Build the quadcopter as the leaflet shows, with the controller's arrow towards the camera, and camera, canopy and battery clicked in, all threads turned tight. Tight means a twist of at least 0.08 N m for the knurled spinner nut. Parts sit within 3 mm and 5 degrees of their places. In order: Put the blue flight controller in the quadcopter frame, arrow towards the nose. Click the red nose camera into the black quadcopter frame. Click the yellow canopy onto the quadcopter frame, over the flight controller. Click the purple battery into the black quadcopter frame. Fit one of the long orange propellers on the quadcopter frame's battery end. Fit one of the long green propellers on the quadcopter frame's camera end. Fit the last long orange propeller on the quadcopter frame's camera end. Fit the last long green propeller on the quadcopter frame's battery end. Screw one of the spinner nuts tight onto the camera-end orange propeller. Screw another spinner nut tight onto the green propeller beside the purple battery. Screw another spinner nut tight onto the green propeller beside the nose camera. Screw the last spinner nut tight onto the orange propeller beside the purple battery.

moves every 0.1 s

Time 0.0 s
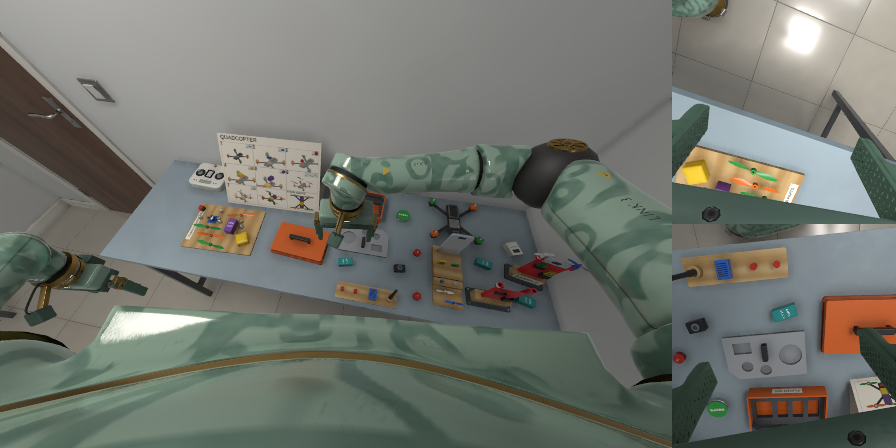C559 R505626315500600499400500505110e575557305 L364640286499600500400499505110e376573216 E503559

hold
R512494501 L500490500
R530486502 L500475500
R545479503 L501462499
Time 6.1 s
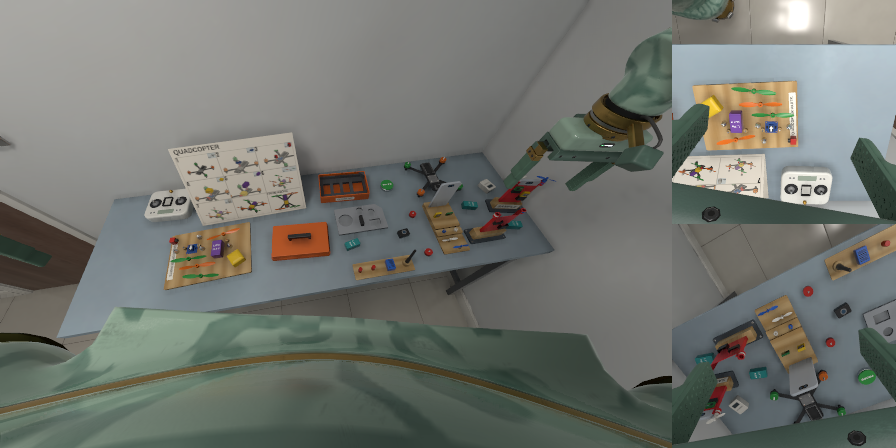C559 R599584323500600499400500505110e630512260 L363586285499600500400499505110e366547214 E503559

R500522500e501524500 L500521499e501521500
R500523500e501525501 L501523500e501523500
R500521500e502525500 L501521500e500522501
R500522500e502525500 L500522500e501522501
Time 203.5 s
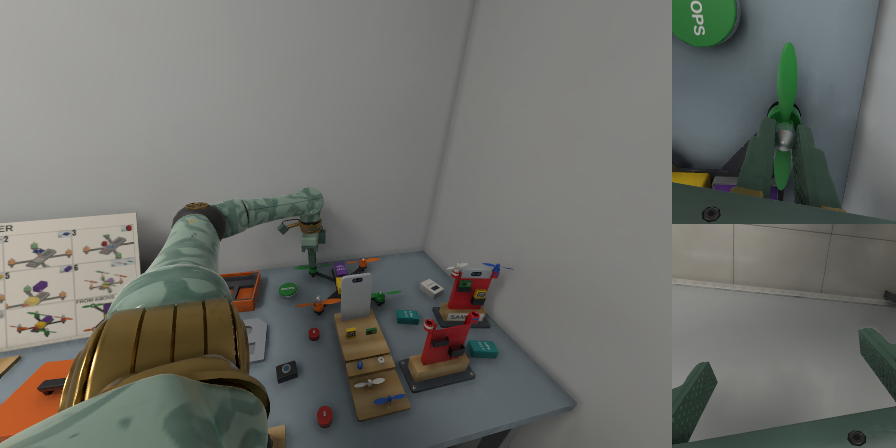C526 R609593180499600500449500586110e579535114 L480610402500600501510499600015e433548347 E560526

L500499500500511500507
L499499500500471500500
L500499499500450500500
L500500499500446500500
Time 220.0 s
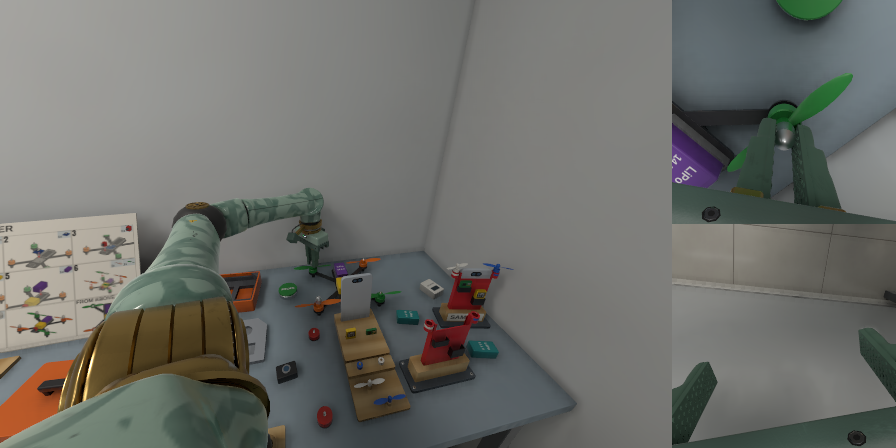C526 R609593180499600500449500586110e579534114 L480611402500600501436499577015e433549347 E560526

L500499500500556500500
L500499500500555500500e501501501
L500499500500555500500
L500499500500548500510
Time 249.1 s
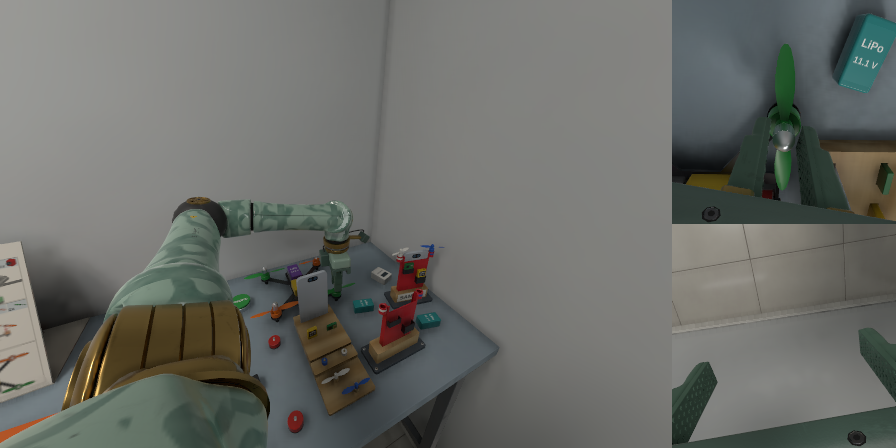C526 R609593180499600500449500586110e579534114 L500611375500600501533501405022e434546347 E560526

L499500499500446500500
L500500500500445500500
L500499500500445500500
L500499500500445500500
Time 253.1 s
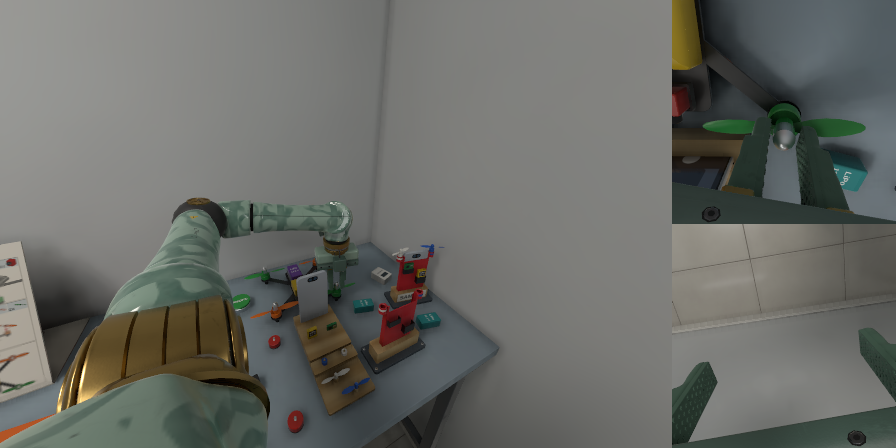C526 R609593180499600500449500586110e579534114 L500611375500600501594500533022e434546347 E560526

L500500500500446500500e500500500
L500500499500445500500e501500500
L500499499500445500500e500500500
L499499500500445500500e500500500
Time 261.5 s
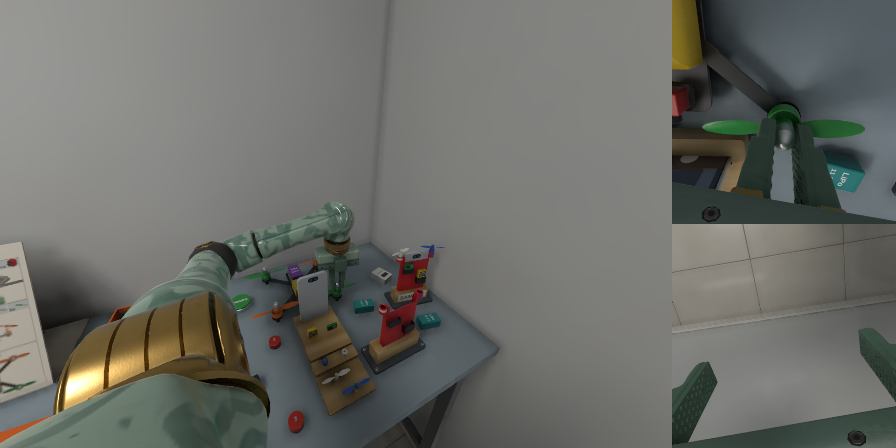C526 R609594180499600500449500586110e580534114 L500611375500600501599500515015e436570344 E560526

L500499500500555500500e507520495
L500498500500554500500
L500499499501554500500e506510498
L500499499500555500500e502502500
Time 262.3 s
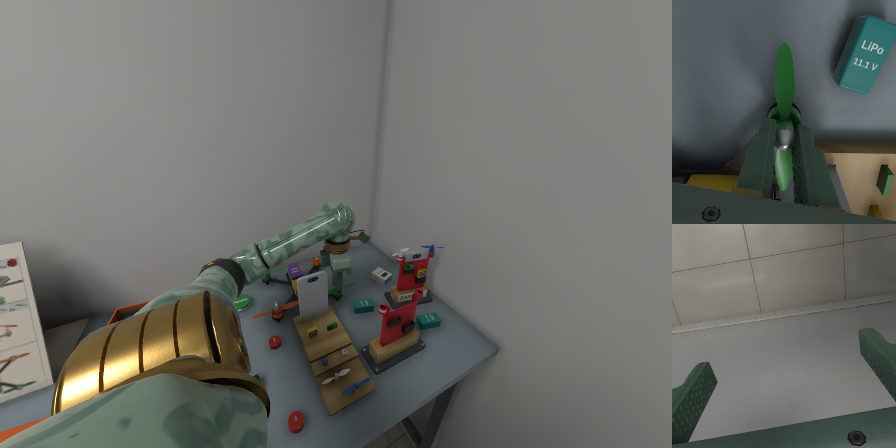C526 R609594180500600500449500586110e580534114 L500611375500600501516501401015e440579342 E560526

hold
hold
hold
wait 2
L499498500
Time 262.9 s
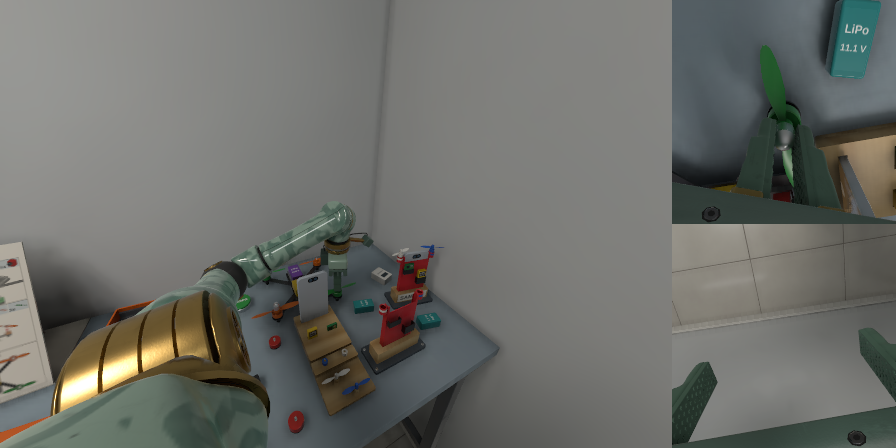C526 R609594180499600500449500586110e580534114 L500611375500600500503500400014e440579342 E560526

hold
hold
hold
L499498499501479500510
L499498499500457500508
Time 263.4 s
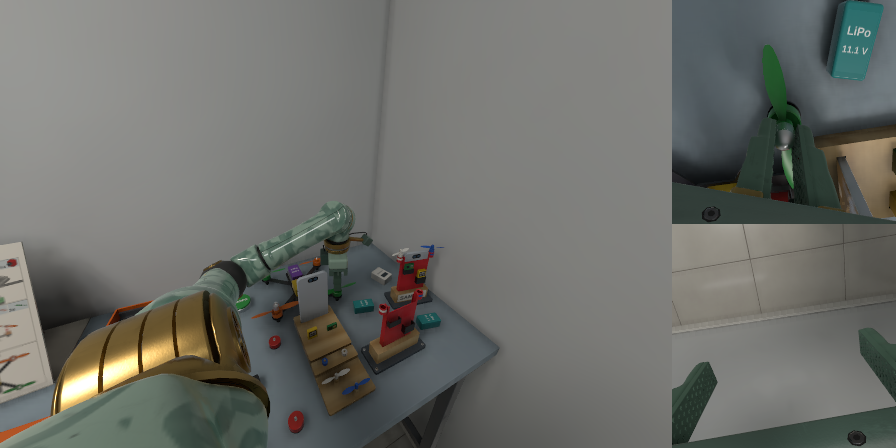C526 R609594180499600500449500586110e579534114 L500611375500600501514501401024e439578342 E560526

L499499499500446500500e492482505
L500501500500445500500
L500501500500445500500
L499500500500445500500e494482504
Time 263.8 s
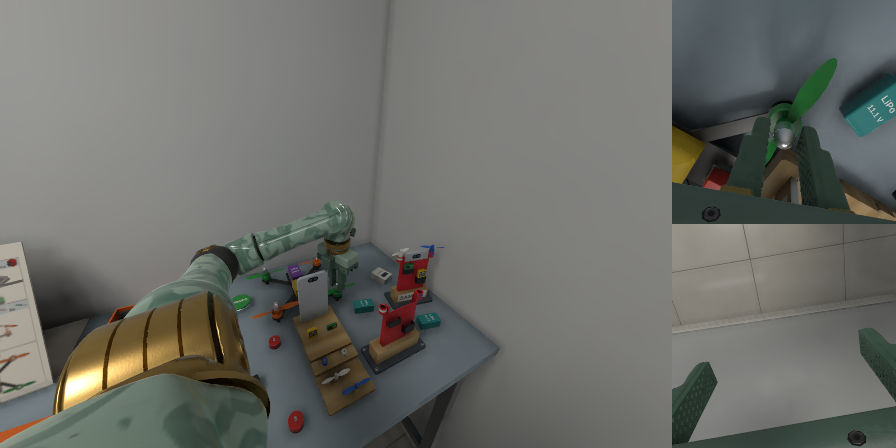C526 R609594180499600500449500586110e579534114 L500611375499600501580501440022e436570344 E560526

L499499499500446499500
L500500499500446499500
L500499500500446500500e497479504
L500499500499446500500
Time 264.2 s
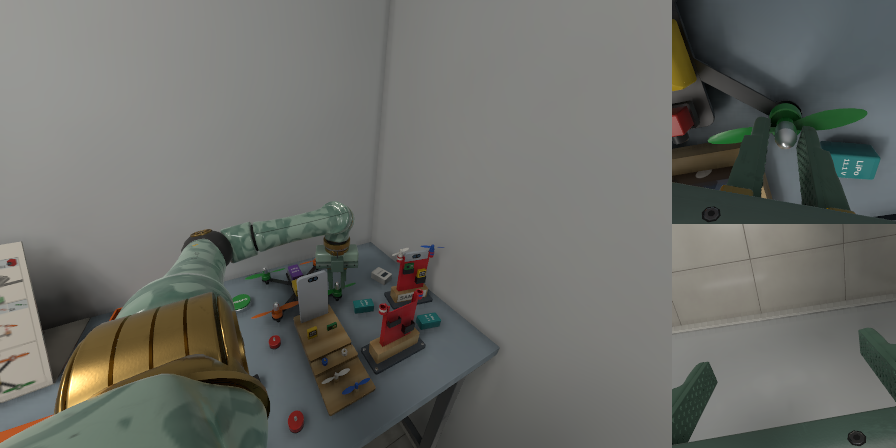C526 R609594180500600500449500586110e580534114 L500611375500600501599500514022e434562346 E560526

L500500500499446500500
L499500500500446500500e497481502
L499499500500446500500e500494501
L500499499500445500500e499498500
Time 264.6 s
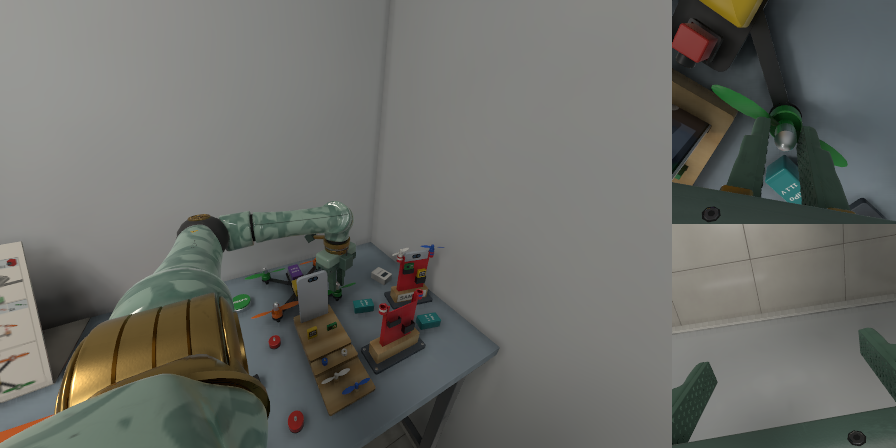C526 R609594180499600500449500586110e579534114 L500611375500600501561500580022e433555347 E560526

L500500499500445500500e500500500
L500500500500453500478e500501500
L500500500500489500500
L500500500500529500500e502517498
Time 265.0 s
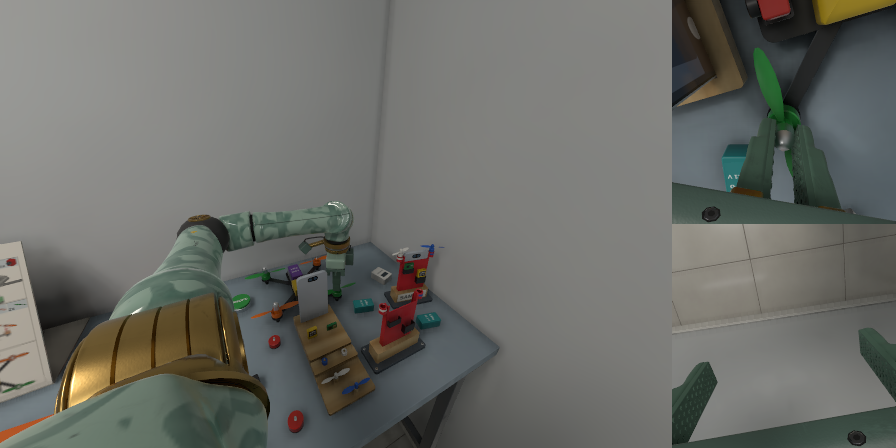C526 R609593180499600500449500586110e579534114 L500611375500600501510499600014e434555347 E560526

L500500500500550500500
L500500500500555500500e502522496
L500499500500556500500
L500499500500556500500e504522496
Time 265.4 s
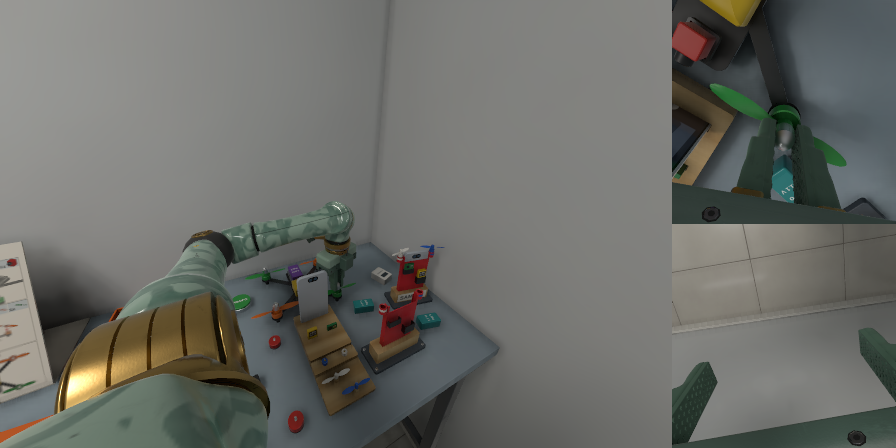C526 R609594180499600500449500586110e580534114 L500611375499600501575500566014e435564345 E560526

L500499500500554500500
L500499500500555500500
L500499500500554500500e506520495
L500499499500555500500
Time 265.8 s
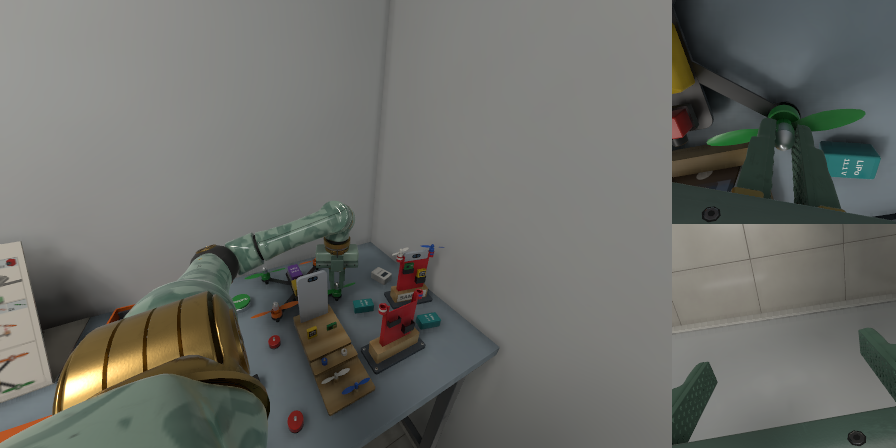C526 R609593180500600500449500586110e579534114 L500611375500600501600501493014e437572343 E560526

L500499500500554500500
L500499500500554500500e504510497
L499499500500555500500e501505498
L499499499500554500500e500500500
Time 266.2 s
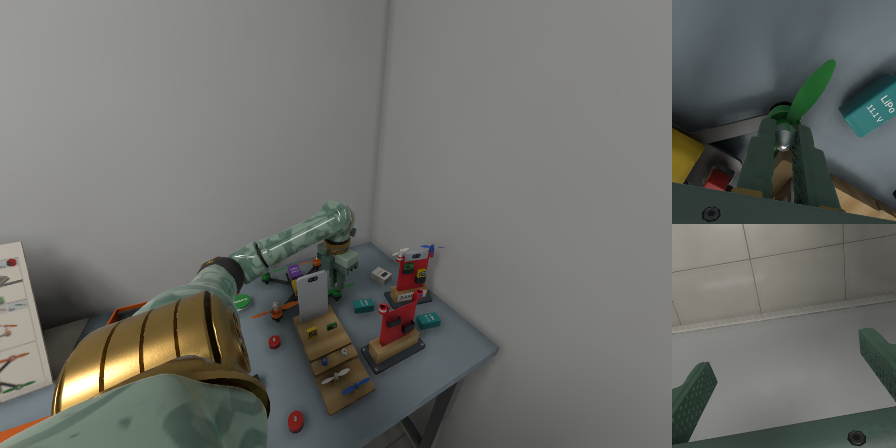C526 R609594180499600500449500586110e579534114 L500611375500600501566501425014e439577342 E560526

L499499500500555500500
L500499500500547500510
L500499500500511500508
L499500499500471500500
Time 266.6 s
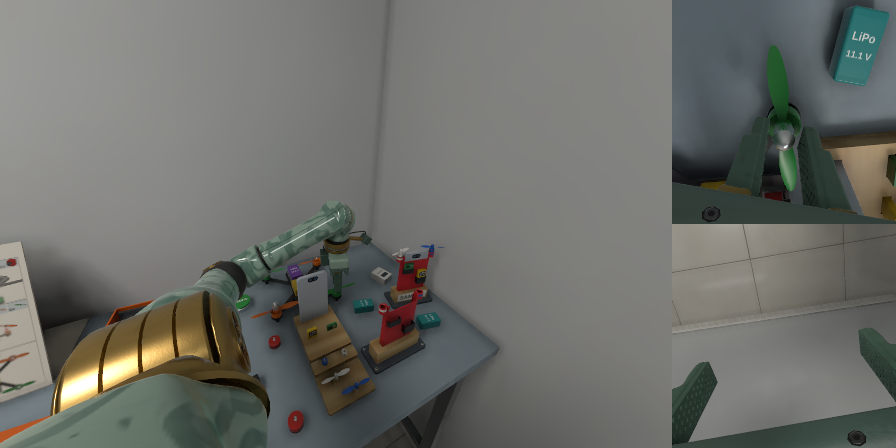C526 R609593180499600500449500586110e579534114 L500611375500600501517501401022e440579342 E560526

L499500500500450500500
L500500500500445500500
L500500500500445500500e493480505
L499499499500445500500
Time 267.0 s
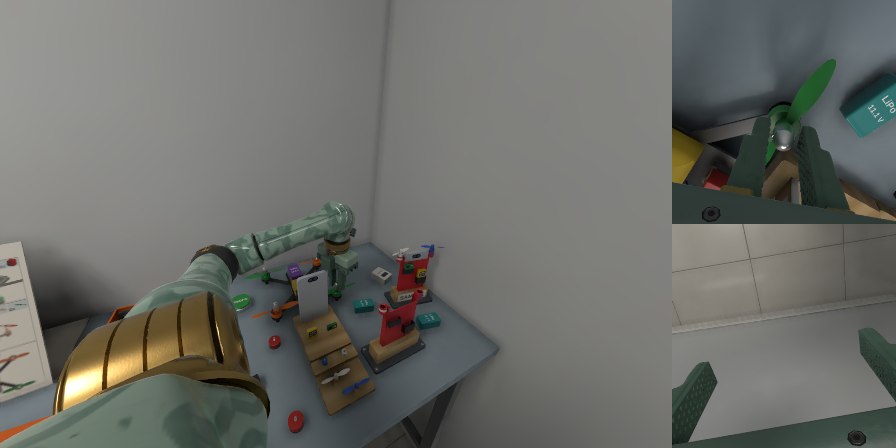C526 R609593180499600500449500586110e579534114 L500611375500600501580501439022e436570344 E560526

L499499499500445500500e494482503
L499500499500445500500
L500500500500445499500
L500500500500446499500e497481503
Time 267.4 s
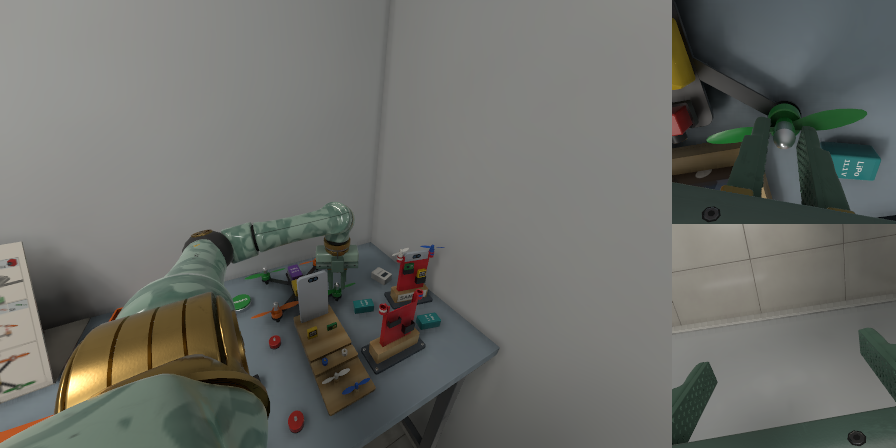C526 R609594180499600500449500586110e580534114 L500611375500600501599500515022e434562346 E560526

L500499500500446500500
L499499500499446500500e499481503
L499499500500446500500e499492501
L500500499500446500500e500500500
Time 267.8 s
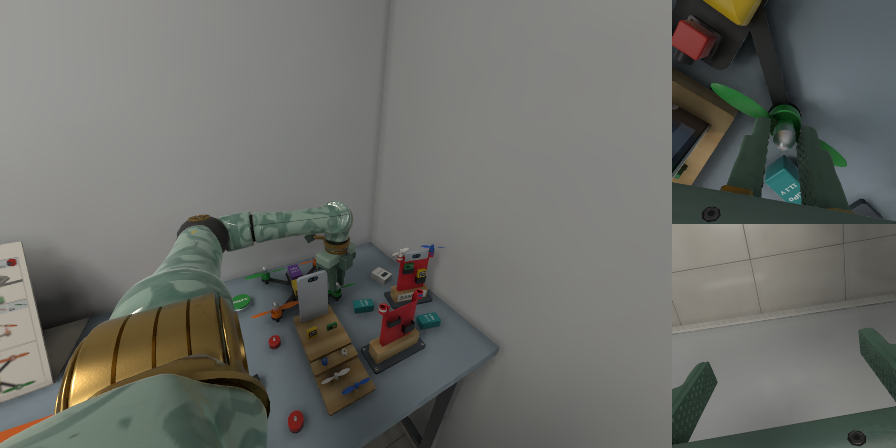C526 R609594180499600500449500586110e579534114 L500611375500600501560500580022e433555347 E560526

L500499500500446500500e500500500
L500499500500449500500e500499500
L500500500500467500500
Le500501500
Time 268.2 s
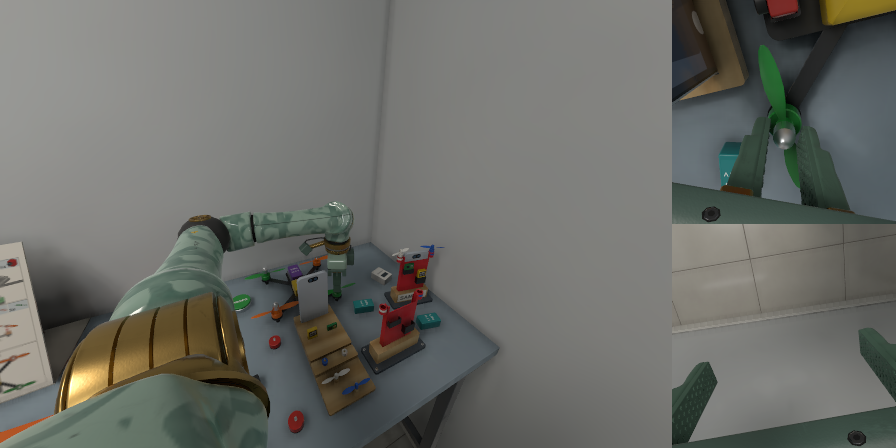C526 R609594180500600500449500586110e580534114 L500611375500600501497499600022e434555347 E560526

L499500499
hold
L499499500500500500500
hold
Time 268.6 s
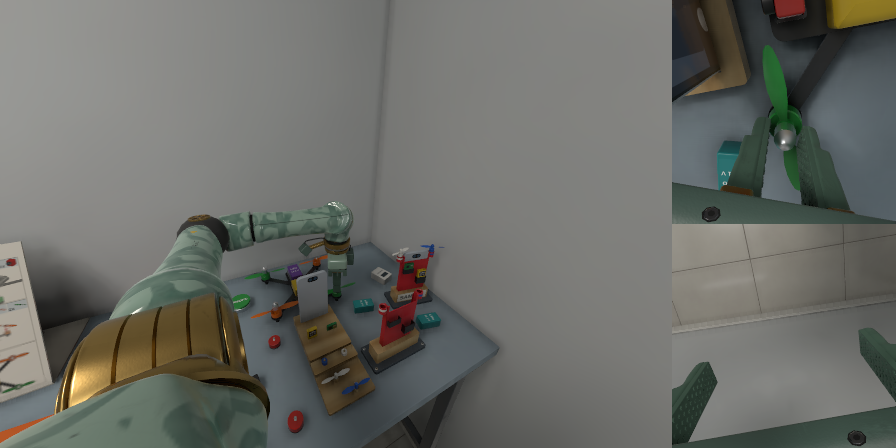C526 R609593180500600500449500586110e579534114 L500611375500600501496499600022e433555347 E560526

L500499500500504500497
L500499500500522500496
L500499500500542500500e502517498
L500500500500552499497
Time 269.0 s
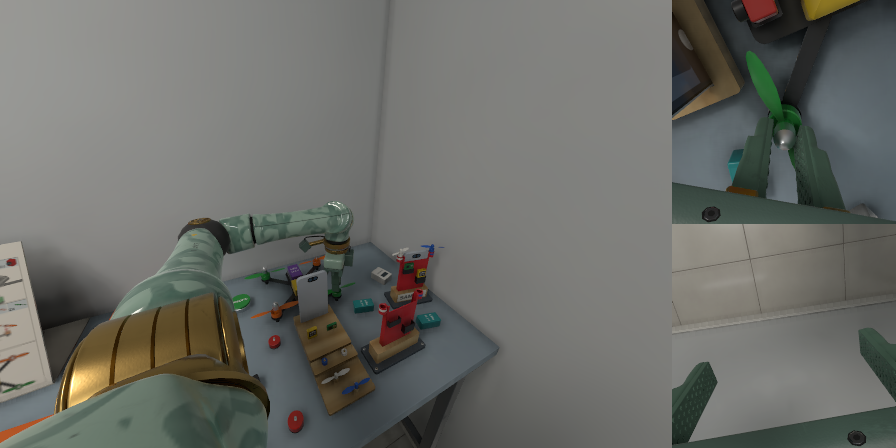C526 R609593180499600500449500586110e579534114 L500611375499600501526500597018e434558346 E560526

L500500500500554499500e502522496
L500500500501554500497
L500500500501554500500e504520496
L500500500500555500500
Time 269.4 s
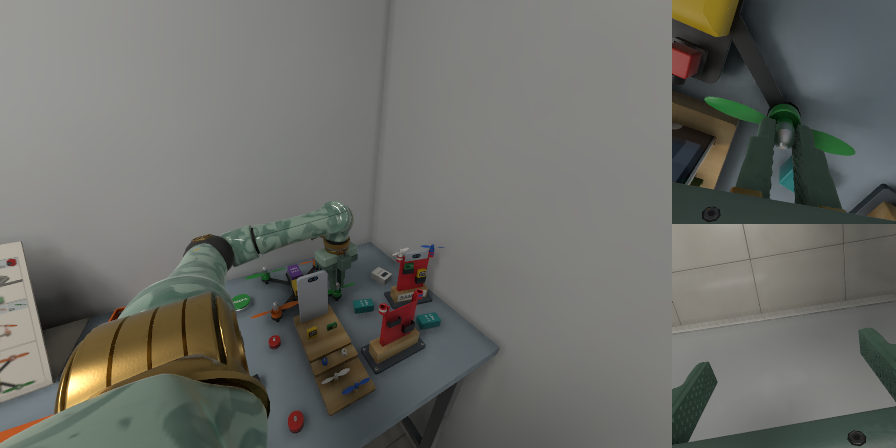C526 R609593180499600500449500586110e579534114 L500611375500600501586500551015e435566345 E560526

L500500500500555500500e506522495
L500500500501555500500
L501500500501555500500e508521495
L501500500500555500500
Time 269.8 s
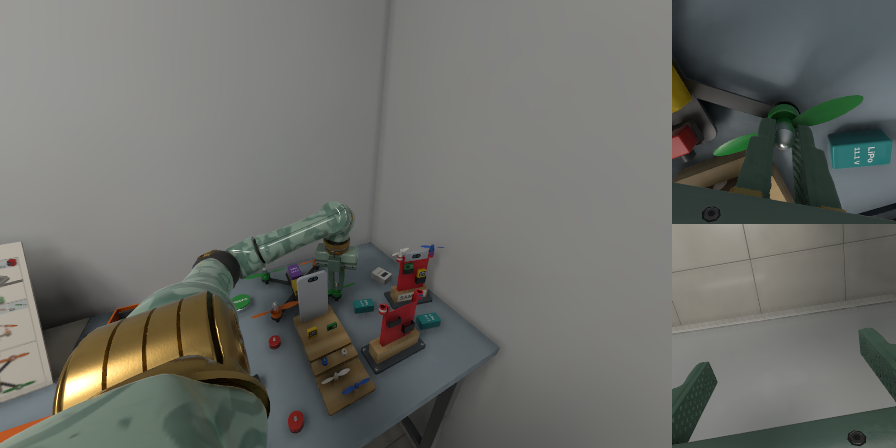C526 R609594180499600500449500586110e580534114 L500611375499600501597501474015e438574343 E560526

L500500500500554500500e504508498
L500500500500554500500e500502499
L500500500500554500500e499499500
L500499500500555500500
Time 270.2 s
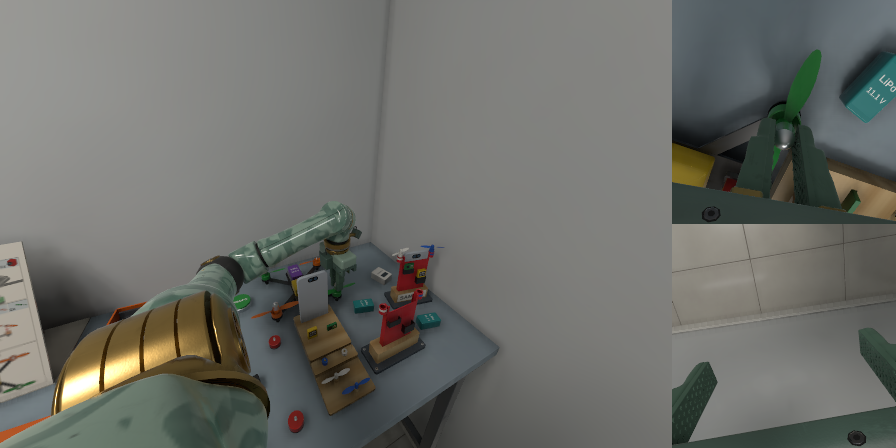C526 R609594180500600500449500586110e580534114 L500611375499600501550501413015e439576343 E560526

L500499500500548500507
L500499500500512500500
L500500500500471500500
L499500500500450500500e492485504
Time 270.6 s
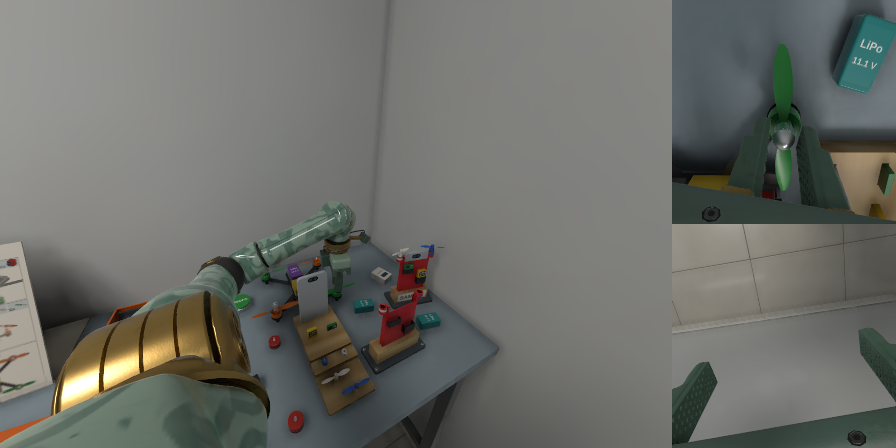C526 R609594180499600500449500586110e579534114 L500611375499600501532501405022e439576343 E560526

L499500499500446499500
L500500499500447499500
L500499500500446500500e494480504
L499499500500446500500
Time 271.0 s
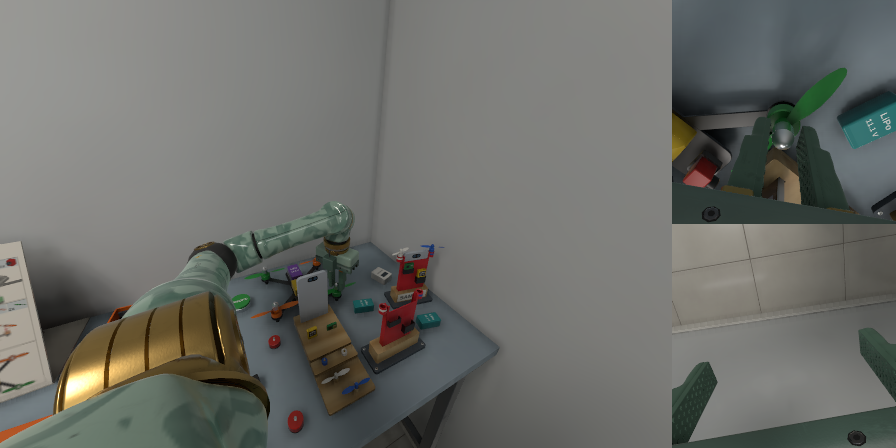C526 R609593180500600500449500586110e579534114 L500611375500600501589501455022e436568344 E560526

L499499500500446500500
L500500499500447500500e495482503
L500500499500447499500
L500500500500446499500
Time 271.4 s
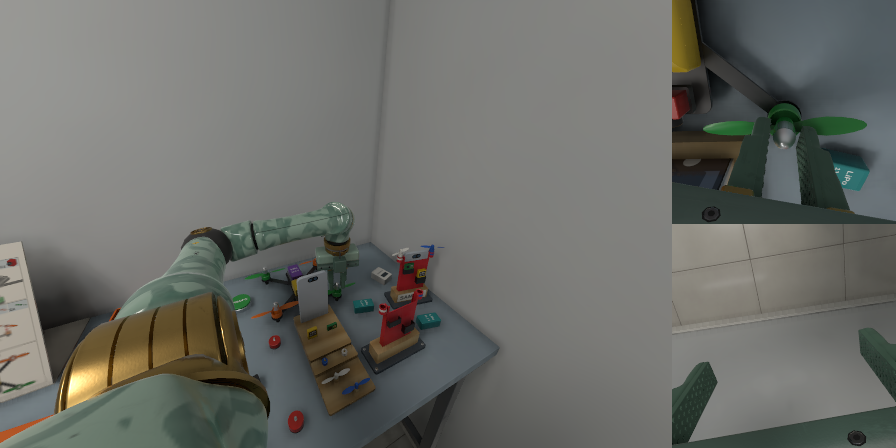C526 R609594180499600500449500586110e579534114 L500611375500600501595500530022e434560346 E560526

L499499500499446500500e499481503
L499499500499447500500e501490502
L500499500500447500500e501496501
L500499500500446500500e500501500
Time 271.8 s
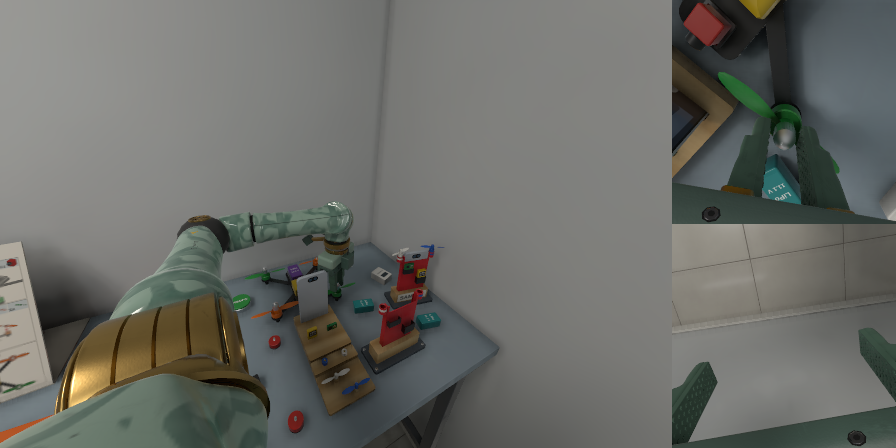C526 R609594180499600500449500586110e579534114 L500611375500600501546499589022e434555347 E560526

L500500499500446500500e500500500
L499500499500446500500e500500500
L499499500500453500497e501502500
L499500500500490500496
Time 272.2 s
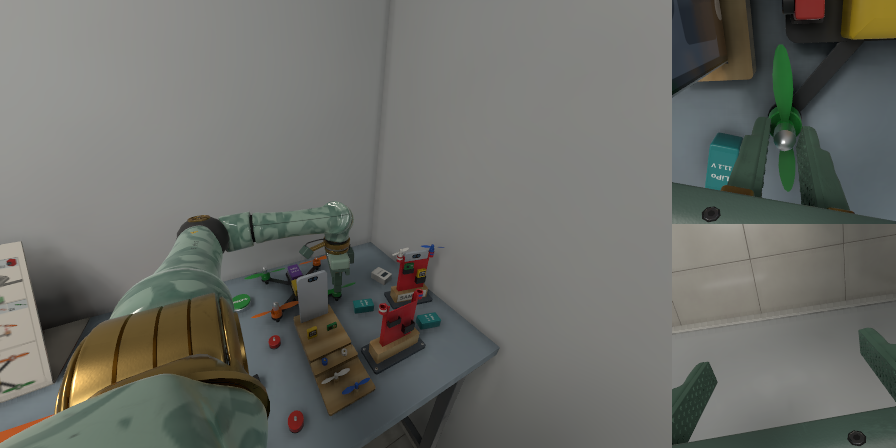C526 R609593180499600500449500586110e580534114 L500611375500600501474499597021e433555346 E560526

L500500500500530500500e502516498
L500499500500551500497
L500499500500556500500e504522497
L500499500500556500497
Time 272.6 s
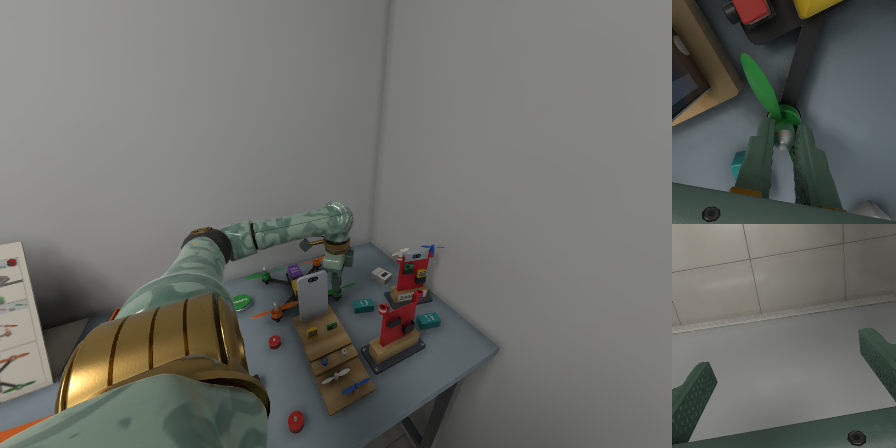C526 R609594180499600500449500586110e580534114 L500611375500600501532500595016e434563345 E560526

L500499500500555500500
L500499500500555500500e504521495
L500499500501555500500
L500499500500555500500e507521495
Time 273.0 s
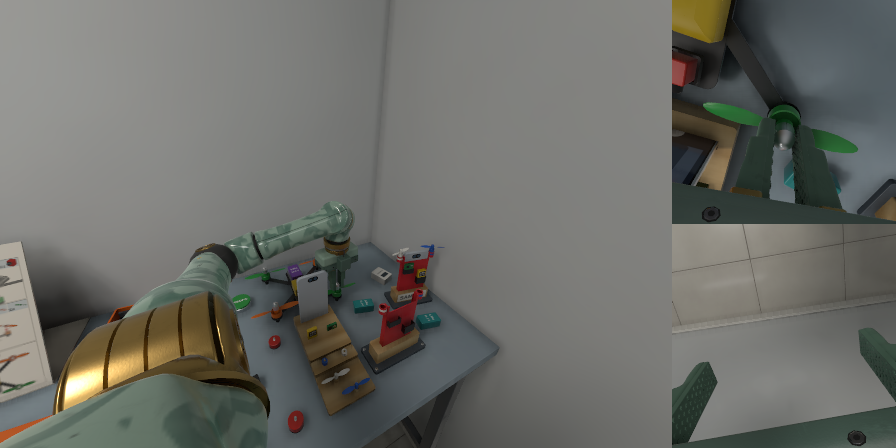C526 R609593180499600500449500586110e579534114 L500611375499600501590500544015e436571344 E560526

L500499500500556500500
L501499500500555500500
L500499500500555500500e503508498
L500499499500555499500e500502499
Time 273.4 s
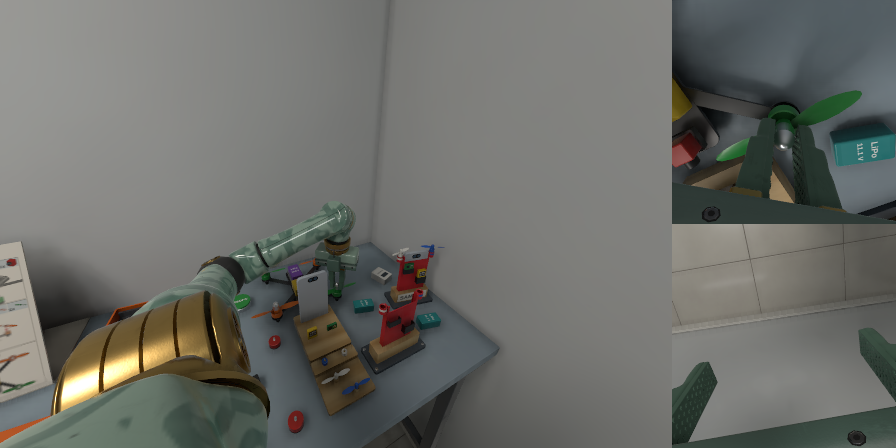C526 R609593180499600500449500586110e579534114 L500611375499600501594501466016e439577342 E560526

L500499499500552500508e498498500
L500499500500534500500
L500499500500513500500
hold
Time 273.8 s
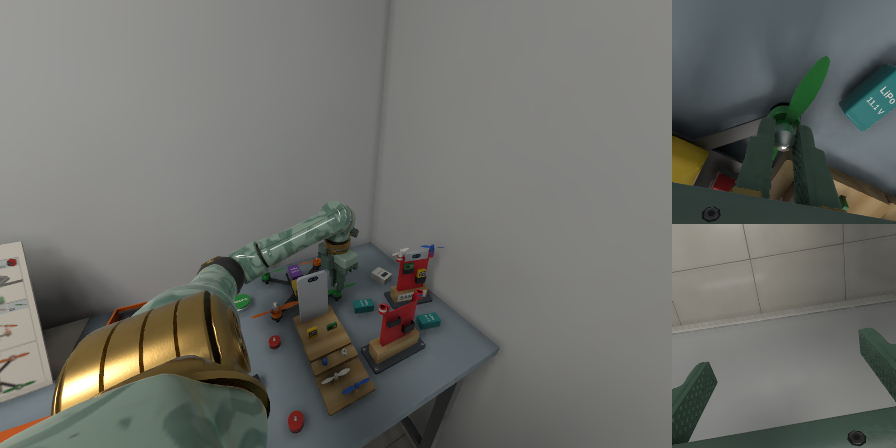C526 R609594180499600500449500586110e579534114 L500611375500600501566501425015e439577342 E560526

hold
hold
hold
L499499500500506500504
L499499500500511500500
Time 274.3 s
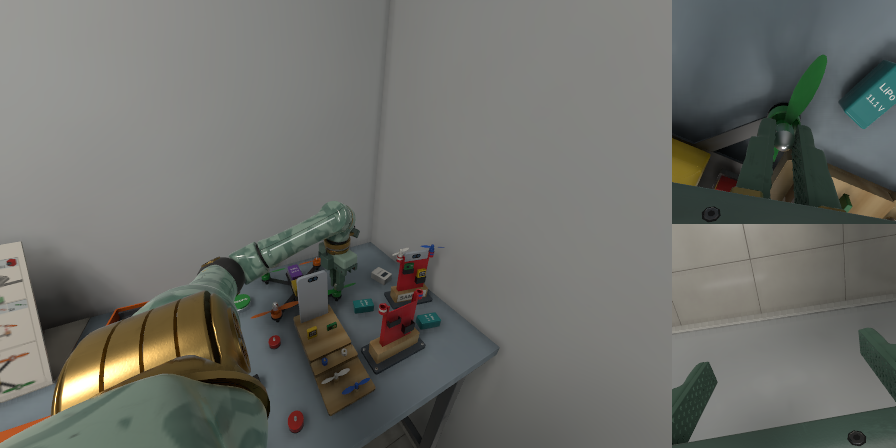C526 R609594180499600500449500586110e579534114 L500611375500600501562501422015e439577342 E560526

L499499500500514500500e498497501
L499499500500515500500e497494502
L499499500500515500500
L500499500500515500500
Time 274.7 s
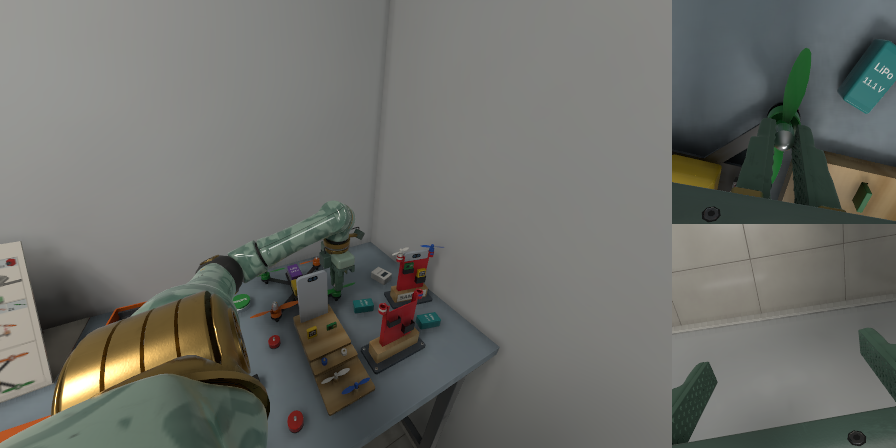C526 R609593180499600500449500586110e579534114 L500611375500600501545501411015e438576342 E560526

L500499500500515500500
L499500500500515500500e499499500
L499500500500514500500
L499499500501514500500e499497500
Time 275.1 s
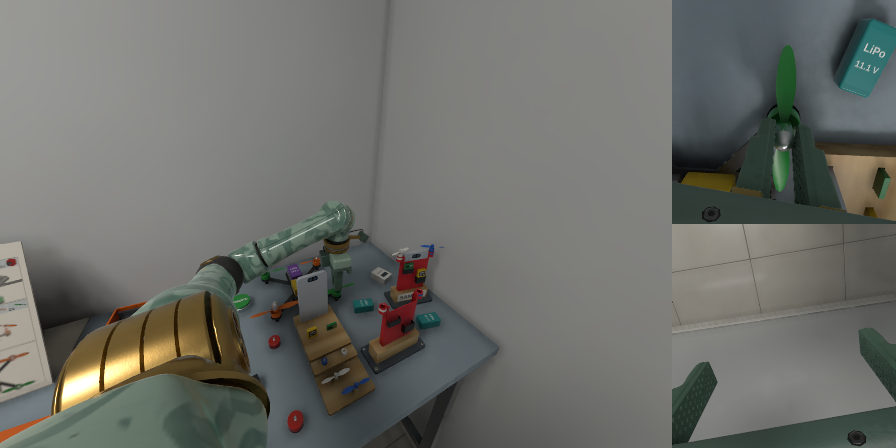C526 R609593180499600500449500586110e579535114 L500611375500600500526501403015e439577342 E560526

L500499500500515500500
L500499500500514500500
L500500500500509500500
hold
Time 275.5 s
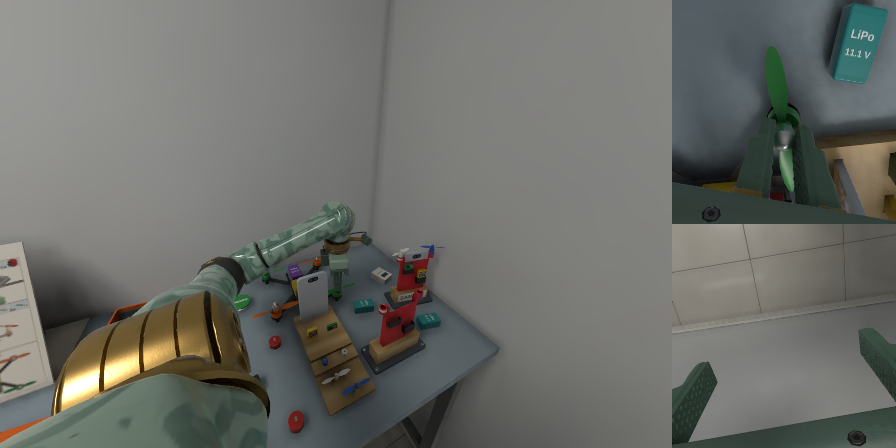C526 R609594180499600500449500586110e580534114 L500611375500600501510501401015e439577342 E560526

hold
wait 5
L499501500500477500510
L499501500500454500507e493486504
L499500500500444500500
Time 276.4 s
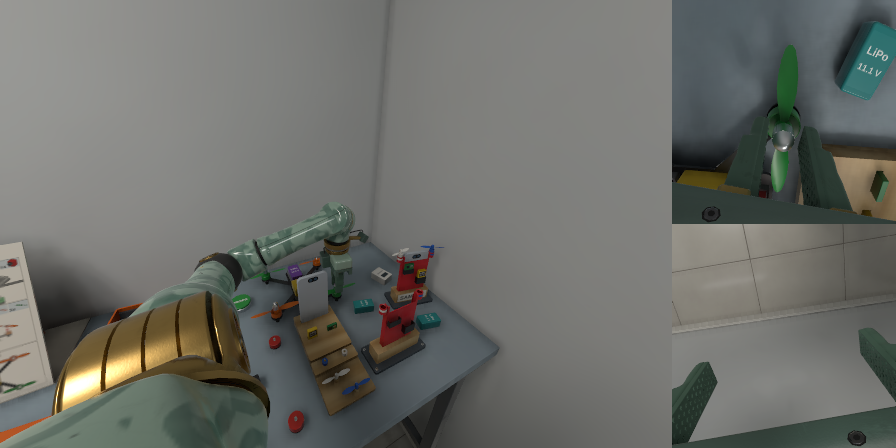C526 R609594180499600500449500586110e580534114 L500612375500600501541501409022e438574343 E560526

L500499500500443500500e494481505
L500499499500442500500
L500500499500442500500
L499500500500443500500e495481503
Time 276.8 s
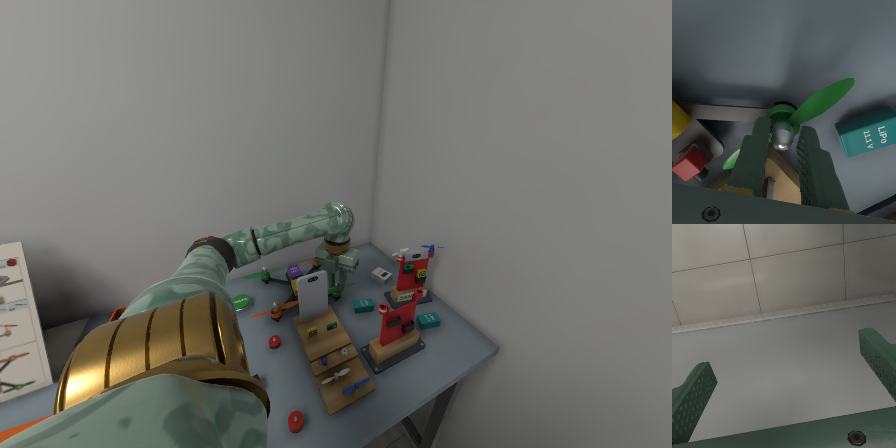C526 R609593180499600500449500586110e580534114 L500611375499600501595501469022e435565345 E560526

L499500500500443499500
L500500500500443499500
L500499499500442500500e497478503
L500499500500442500500e498484502
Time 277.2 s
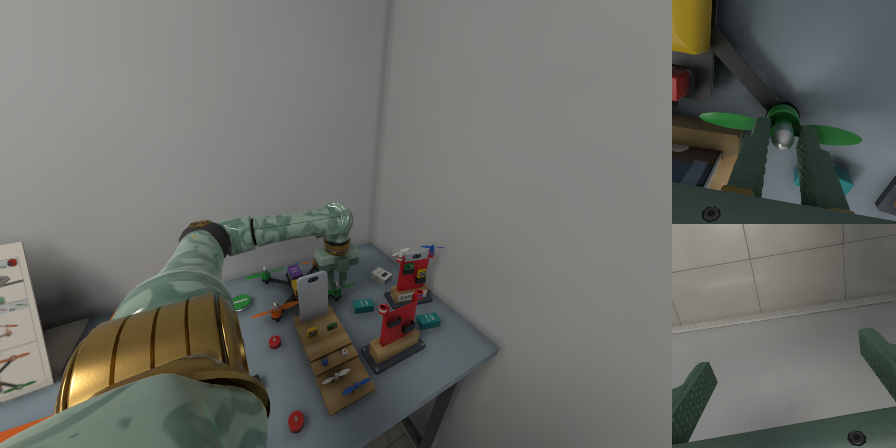C526 R609594180499600500449500586110e580534114 L500612376500600501587500549022e434557346 E560526

L500500500500449500497e501497501
L500499500499485500496
L500499499499525500500
L499499500500546500497e501518497
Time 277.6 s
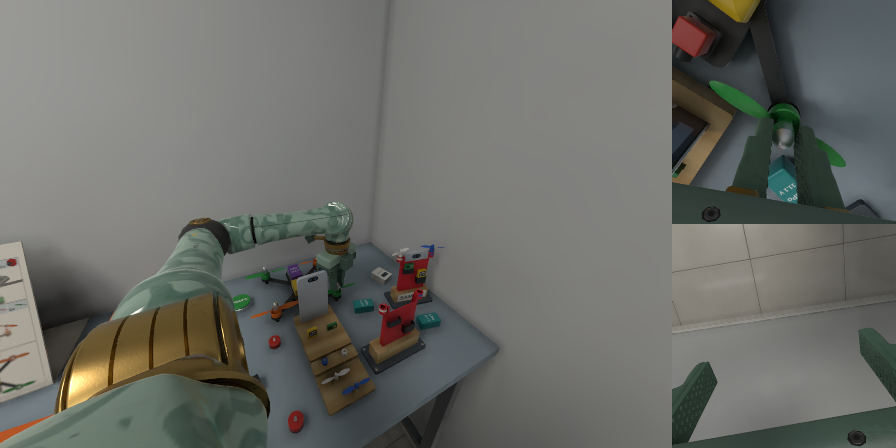C526 R609593180499600500449500586110e580534114 L500611375500600500573500569018e434557346 E560526

L500500500501550500500
L500500500500550500497
L500500500500550500500e504519497
L500500500500550500500
